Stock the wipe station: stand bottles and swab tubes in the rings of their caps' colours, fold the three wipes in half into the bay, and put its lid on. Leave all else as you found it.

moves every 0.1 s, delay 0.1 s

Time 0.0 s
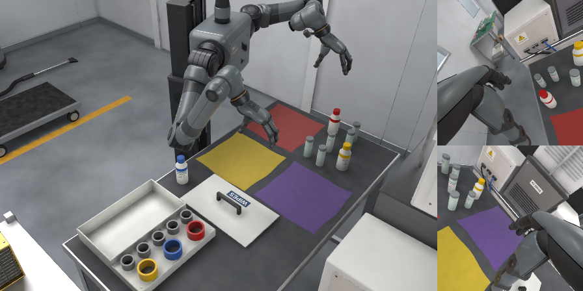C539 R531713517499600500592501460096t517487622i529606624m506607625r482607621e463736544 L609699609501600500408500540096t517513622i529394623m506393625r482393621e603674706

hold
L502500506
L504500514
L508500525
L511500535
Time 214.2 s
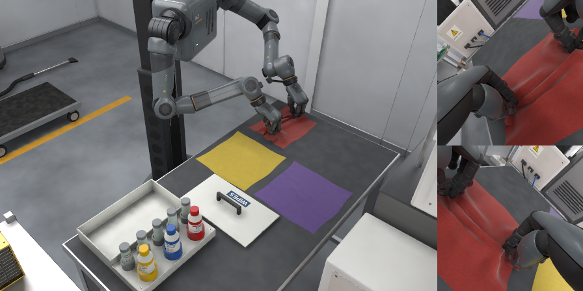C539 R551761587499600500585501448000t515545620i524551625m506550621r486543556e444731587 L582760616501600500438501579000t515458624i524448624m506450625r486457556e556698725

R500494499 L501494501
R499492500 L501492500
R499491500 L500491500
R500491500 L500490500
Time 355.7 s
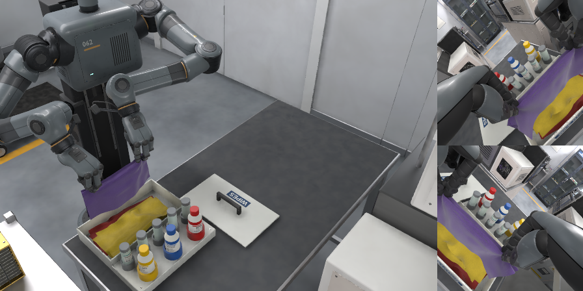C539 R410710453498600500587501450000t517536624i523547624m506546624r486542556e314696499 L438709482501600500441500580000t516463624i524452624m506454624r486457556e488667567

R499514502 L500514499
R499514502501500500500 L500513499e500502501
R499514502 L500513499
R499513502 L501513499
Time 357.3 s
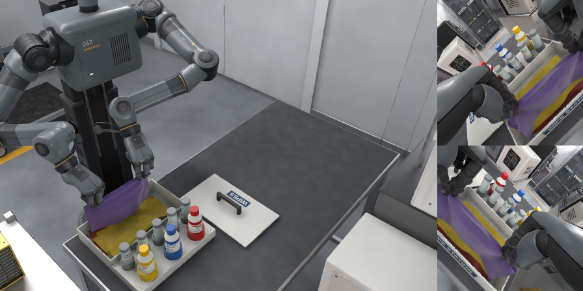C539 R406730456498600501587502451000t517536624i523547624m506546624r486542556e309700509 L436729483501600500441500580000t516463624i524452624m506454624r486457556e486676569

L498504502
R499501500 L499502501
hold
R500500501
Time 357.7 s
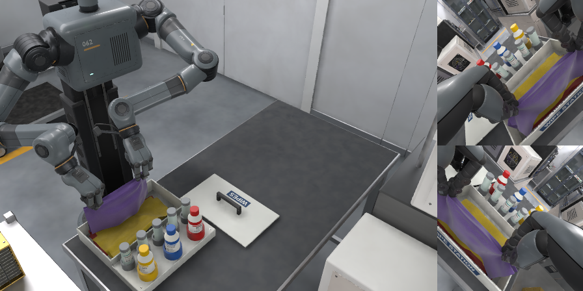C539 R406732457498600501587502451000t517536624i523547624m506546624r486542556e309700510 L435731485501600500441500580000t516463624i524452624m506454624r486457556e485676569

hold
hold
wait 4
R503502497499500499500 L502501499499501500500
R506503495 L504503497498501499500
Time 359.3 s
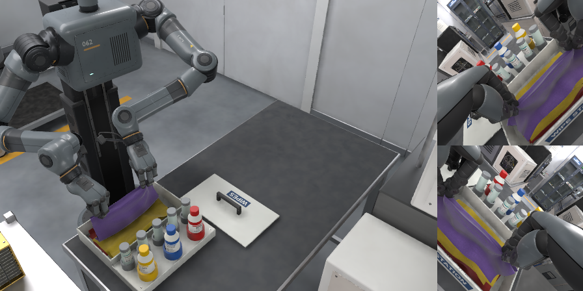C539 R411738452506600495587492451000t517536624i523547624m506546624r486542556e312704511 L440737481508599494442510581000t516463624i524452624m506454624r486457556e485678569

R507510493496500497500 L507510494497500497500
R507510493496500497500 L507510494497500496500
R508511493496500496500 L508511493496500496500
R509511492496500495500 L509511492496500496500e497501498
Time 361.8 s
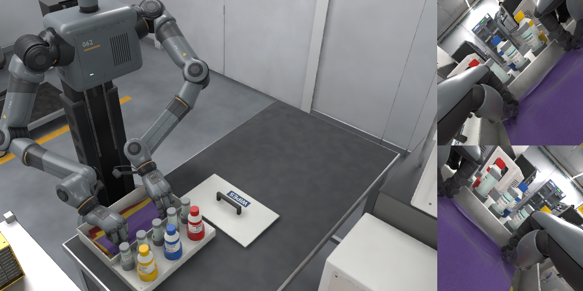C539 R426756439524595478583468455000t517537624i524548624m506546624r486542556e325713514 L455754468526594478446533577000t516463624i524452624m506455624r486458556e478684567

R495500504t500491500i502517501m500519501r500499507 L496500504t500509499i502483501m500481501r500500507
R495500504t500487500i502518500m500519501r500499506 L496500504t500513501i502482501m500480502r500500507
Rt500488501i501511499r500499505 Lt500512501i501488499r500501505
R499499501t500499500i500500499m500500501 L499499501t500502500i500500499m500499500
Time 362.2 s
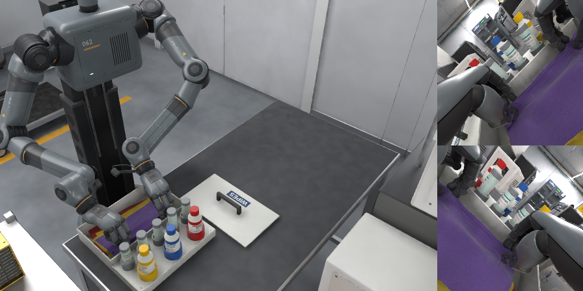C539 R424756440524595478583468455015t517531623i525563625m506563624r487541563e323713516 L453754469526594477446533577015t517469623i525436625m506437624r487458564e478684567

R499494501t500498500i500501500m500503501r500500502 L499494501t500502500i500499500m500499500r500501502
R498488503t500497500i500502500m500504500 L497487503t500502500i500498500m500498500
R495480505t500495500i500505500m500505499 L495479505t500504500i500496500m500496500
R493473506t500498500i500502500m500502500 L494473506t500502500i500498500m500498500e509489500
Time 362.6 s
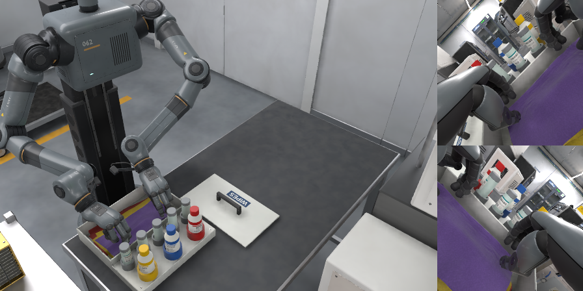C539 R423752441524595478583468455026t517526623i525568624m506568625r487540567e321712516 L452751470526594478446533577026t517474623i525432625m506432625r487460567e480683568

R490470505t500494500i501507500m500506500 L496470506t500507500i501494500m500494500e510486500
R487471503t500492500i501508500m500508500 L498471506t500508500i501492500m500492500e510487501
R487471502 L499471505t500507500e509488502
R487471502 L499471506e509489502
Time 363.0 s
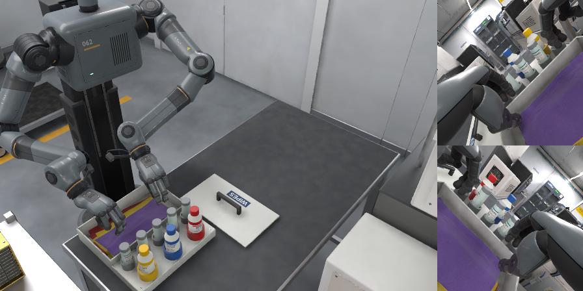C539 R419741443524595478583468455038t517520623i526574625m506574624r487540567e316709516 L451740472526594477446534577038t517480623i526426625m506426625r487460567e483678568

R486471502 L500471506e509489503
R487473503 L499473505e507490502
R492483502 L500484503e504493501
L500495501
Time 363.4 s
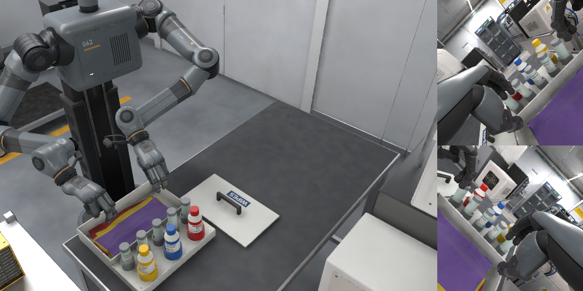C539 R413728444524595478583468455045t517516623i526577624m506578624r487540567e309703514 L450726475526594477446533577044t517484623i526423625m506423625r487460567e487673569

hold
L500500500
R500500500 L501500501t500502500i500498500m500498500
R497499500501499500500 L504499502500503500500
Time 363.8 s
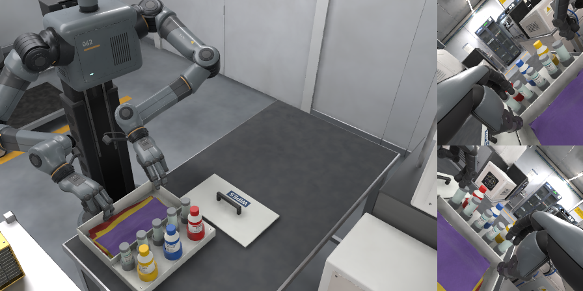C539 R413728444524595478583469454045t517516623i526577624m506578624r487540567e309703514 L450726475526594478446533577044t517484623i526423625m506423625r487460567e487673569

R493498499501498501500 L508498503501506501500
R489497498502496502500 L513497504502509502500
R487497497502495502500 L516497505502511502500
R485496497502494502500 L519497506503513502500
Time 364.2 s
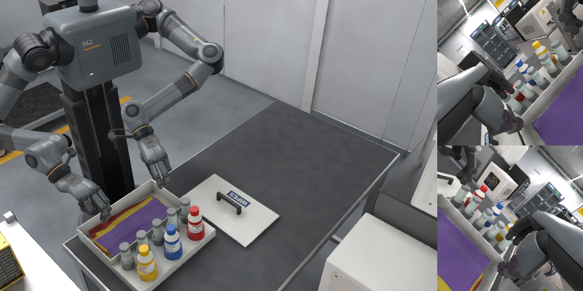C539 R410727443523595481585470457045t517516623i526577624m506578624r487540567e306700513 L453725476523595477451531582048t517485623i526421625m506421625r487460567e491671573

R483497497503494503500 L520496507503515503500e521483526
R482496496503494503500 L520496507503515503500e519482526
R482496496503494503500e490483495 L521496507503515503500e516482525
R483497497503494503500 L521497506503515503500e514482524
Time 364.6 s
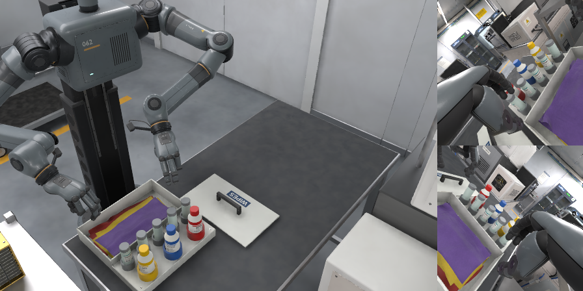C539 R403726442521597487590475463045t517516623i526577624m506578624r487540567e300691510 L461724479515596477469526591048t517485623i526421625m506421625r487460567e500664584

R483497497503494503500 L521498506503514503500e511483521
R483498497503494503500 L522500505503514503500e509480518
R483498497503494503500 L523501504503515503500e507479514
R483498497503494503500 L522502503504515502500
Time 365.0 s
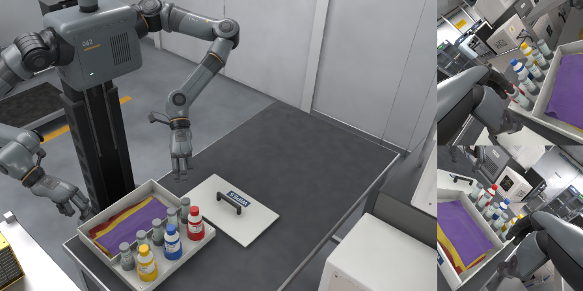C539 R395725441518598493594480471045t517516623i526577624m506578624r487540567e297685508 L470723482506598480489521597048t517485623i526421625m506421625r487460567e505656593

R483498497503494503500 L520504503504515501500
R483498498502494504500 L520506501503515500500
R482499499501494504500 L520508501503515500500
R483500499500494504500 L520510501504515499500
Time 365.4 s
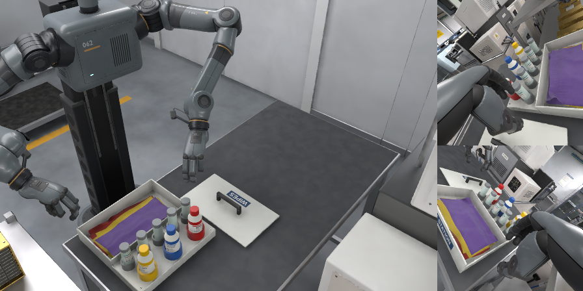C539 R388724440514599498597486479045t517516623i526577624m506578624r487540567e295682507 L479725483500599484511516598048t517485623i526421625m506421625r487460567e506646594

R483500499500494504500 L520512500504514499500
R483501499501494504500 L523512498503514499500e465453450
R483501499501494504500 L526510497502514498500t500501500
R483501499500494504500 L526509498503514498500e478498468
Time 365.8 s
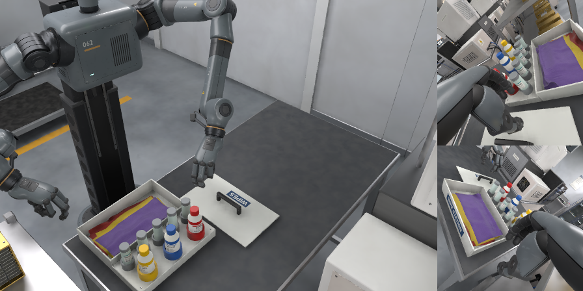C539 R380724440509600499599491488045t517516623i526577624m506578624r487540567e294679507 L488730483498599489533511594048t517485623i526421625m506421625r487460567e496628578

R483501500500494504500 L523512500504514499500e494519485
R484500500500494504500 L523513502504515499500e502530491
R484500500501494504500 L523514501504515499500i500499500m500499500e501534492
R486501500501494504500 L520512500503513499500e501534494
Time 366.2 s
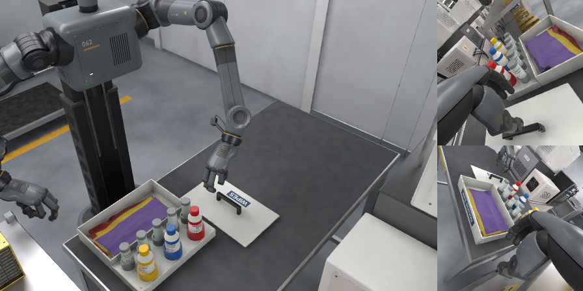C539 R372724439504600500600496497045t517516623i526577624m506578624r487540567e293677507 L498734482499600494553506585049t517486623i526421625m506421625r487460567e491633569

R486502499500495503500 L516510499502511499500e500533495
R490501500500496502500 L513507499502508500500e498527495
R493500500500497502500e501500499 L509505500502506500500e497522496
R497499500e500495499
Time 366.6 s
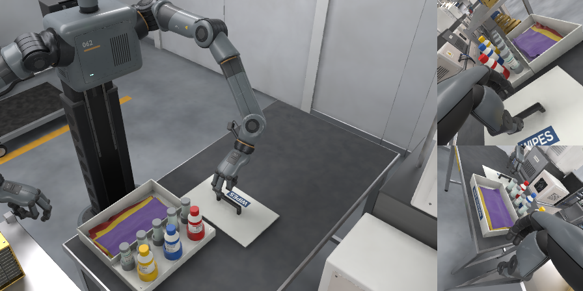C539 R367725439499600501600501505045t517516623i526577624m506578624r487540567e293676507 L506739482500600498566501575049t517486623i527420625m506420625r487460567e491647566

hold
hold
L500500500
hold
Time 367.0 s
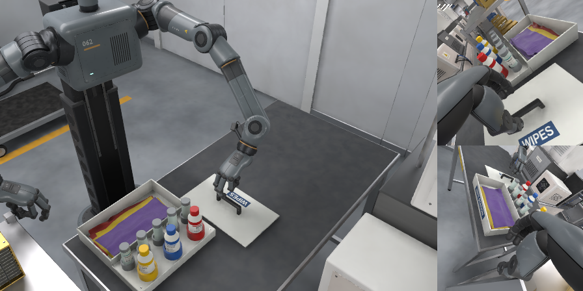C539 R366724439498600500600502506045t517516623i526577624m506578624r487540567e293675507 L507739482500600499568501573050t517486623i527420625m506420625r487460567e490649566

Lt500499500
L500503500i500501500m500501500
L500506499t500498500i500503500m500503500
L500509499500501500500t500496500i500502500m500502500r500500499e499514501
L500511499t501490499i500504500m500504499r500500497e499517501
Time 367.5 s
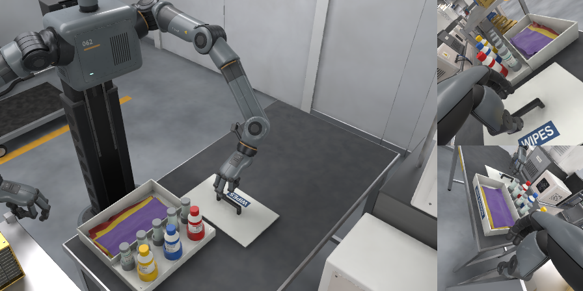C539 R366724439498600500600502506045t517516623i526577624m506578624r487540567e293675507 L507740482500600499568501573048t517485623i526421625m506421625r487460567e490651566

L501513499t501500500i500501500m500501500r500500499e498519502
L501514499t500494499i500504499m500505499r500500499e497523502
L500516500t499500500i500502500m500502500r500500502e496525502
L501515499499501500500t500498500r500500501e492527500
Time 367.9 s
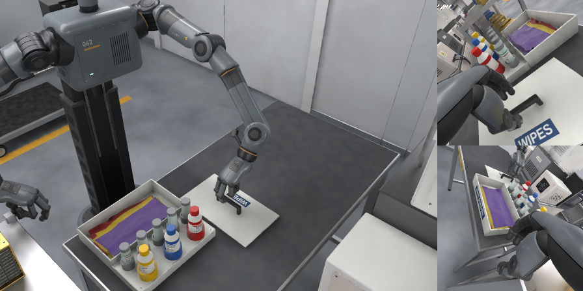C539 R366724439498600500600502506045t517516623i526577624m506578624r487540567e293675507 L507746481500600499569501572037t517479623i526425624m506426624r487460565e489662566

L502514499t501491499i500505500m500504499r500500499e489529499
L501512499t500499500i500503500m500503500r500500501e487528499
L501510500t500496500i500503500r500500499e488524499
L500506500t499504501i500500501m500500501r500500501e489519499
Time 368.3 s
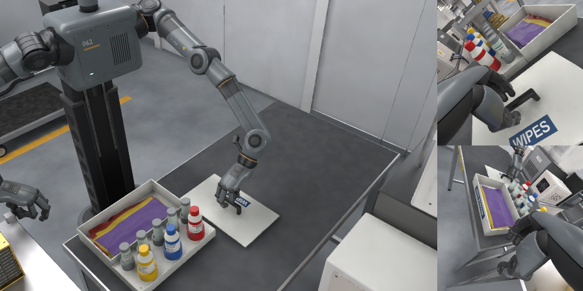C539 R366724439498600500600502506045t517516623i526577624m506578624r487540567e293675507 L508752481500600498570501572029t517475623i526429624m506429624r487460566e484674566

Lt500497500i500502500m500501500e493511499
Lt500503501i500499500m500500501
L499500500i500500499
Li500499500
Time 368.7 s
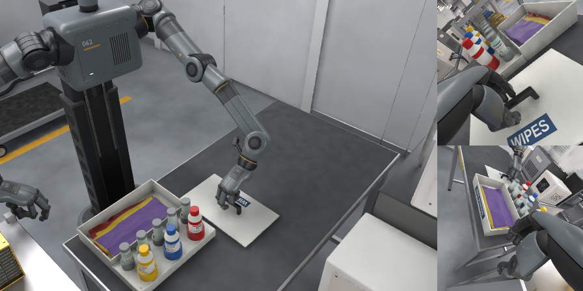C539 R366724439498600500600502506045t517516623i526577624m506578624r487540567e293675507 L508753481500600498570501572029t517475623i526430625m506429624r487460567e482677566

Lt500501500
Lt500496499i500501500m500504499
Lt500494499i500505500m500506499
Lt500495500m500506500
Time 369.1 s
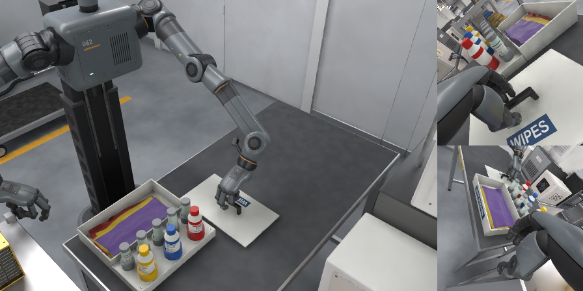C539 R366724439498600500600502506045t517516623i526577624m506578624r487540567e293675507 L507753481500600498570501572028t517475623i526430624m506431625r487460567e482677566

Li500504500m500505500
Lt500498500i500505500m500505500
Lt500496500m500505500
Li500505500m500505500
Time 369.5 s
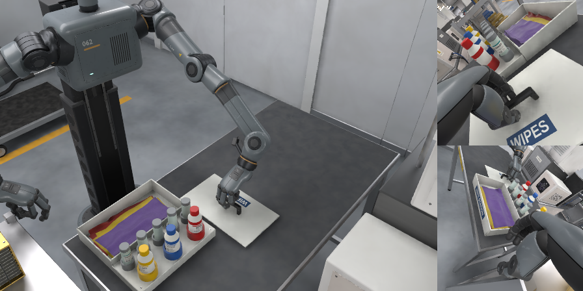C539 R366724439498600500600502506045t517516623i526577624m506578624r487540567e293675507 L507753481500600498570501572016t517470623i525437625m506438625r487460567e482677566

Lt500496500i500505500m500501500
Lt500496500i500505500m500500499
Lt499500500i500501500m500501499
Lt501485495i499507497m500509497r500500499
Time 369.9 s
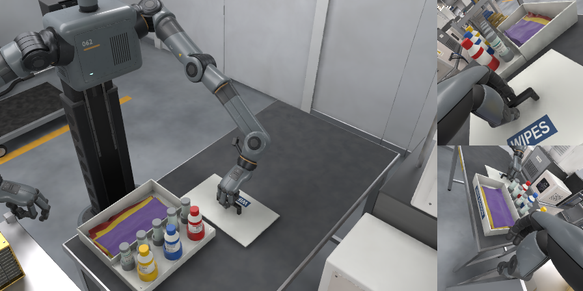C539 R366724439498600500600502506045t517516623i526577624m506578624r487540567e293675507 L507753481500600498570501572012t517468624i525440625m506439625r487460567e482677566

Lt504470487i499515494m500516493r500500497
Lt506460478i498521490m500520489
Lr500500497
Li498521491m500520489r500500497
Lr500500497
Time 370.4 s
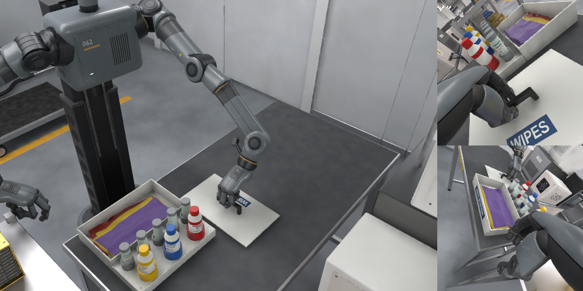C539 R366724439498600500600502506045t517516623i526577624m506578624r487540567e293675507 L508753481500600498570501572007t516465623i525441624m506441624r487460563e482677566

Lr500500497
hold
Li498521490r500499497
hold
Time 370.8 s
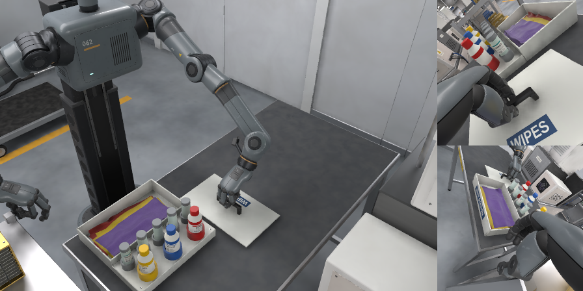C539 R366724439498600500600502506045t517516623i526577624m506578624r487540567e293675507 L507753481500600498570501572007t516465623i525441624m506441624r487459559e482677566

hold
L501494501501500500500t507462479r500499499e510482502
L500485502e521469505
L499474501e525462510
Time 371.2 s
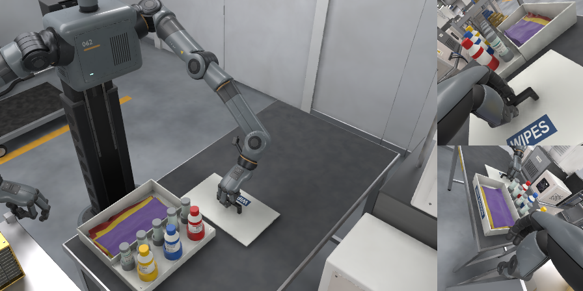C539 R366725439498600500600502506045t517516623i526577624m506578624r487540567e293675507 L508752481500600499569501572007t517465623i525441624m506441624r487458557e483674566

L497466503e524459514
R499499501 L496463507500495499500
L494463509500490499500
L492465512500489500500
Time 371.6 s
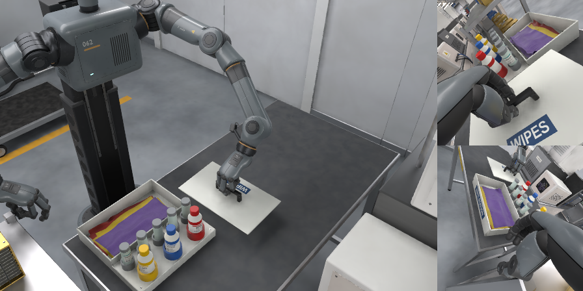C539 R366724439498600501600502506045t517516623i526577624m506578624r487540567e293675507 L506737484501600499564500577007t517465623i525441624m506441624r487458557e497651575

L490465513500490501500
L487469512501489501500
L485476511501488501500
L487483508501487500500
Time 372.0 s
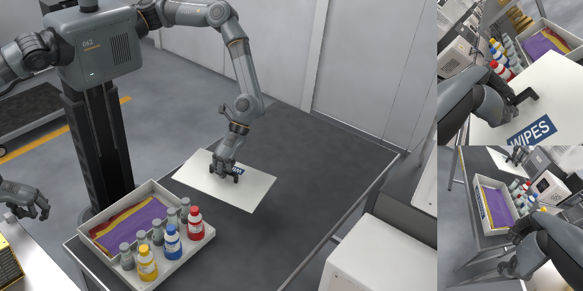C539 R366724439498600501600502506045t517516623i526577624m506578624r487540567e293675507 L501724489501600499550500587007t517465623i525441624m506441624r487458557e501635584

L489489506501487500500
L491493505500487500500
L491494505500487500500
L490494505500487500500
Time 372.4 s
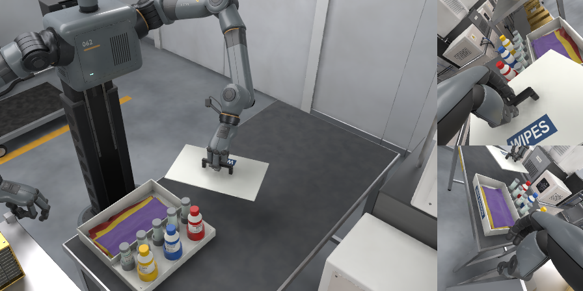C539 R366724439498600501600502506045t517516623i526577624m506578624r487540567e293675507 L497720491501600500532500595007t517465623i525441624m506441624r487458557e500626588

L489493504500487500500
L488494504501487500500
L487495503501487500500
L487496503500486500500
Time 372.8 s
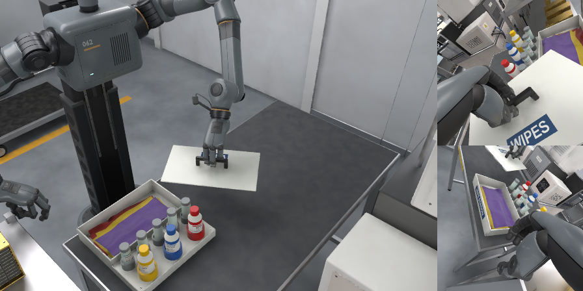C539 R366724439498600500600502506045t517516623i526577624m506578624r487540567e293675507 L493718492501600500515500599007t517465623i525441624m506441624r487458557e498620587

L488496504500486500500
L487496504501487500500
L487496502500487500500
L486497501500487499500e484483490
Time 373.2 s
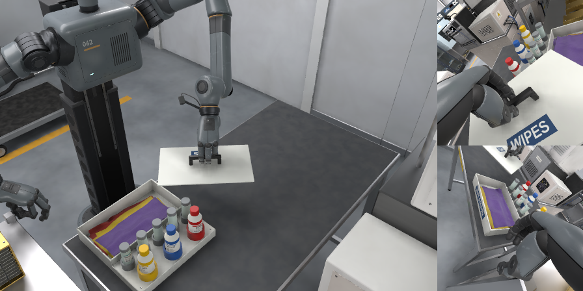C539 R366724439498600500600502506045t517516623i526577624m506578624r487540567e293675507 L487717493500600500494500600007t517465623i525441624m506441624r487458557e492611584

L486497502501487499500e484485490
L487498502501487499500e483487489
L486498500500487500500e484489490
L481497499500486500500e483491488
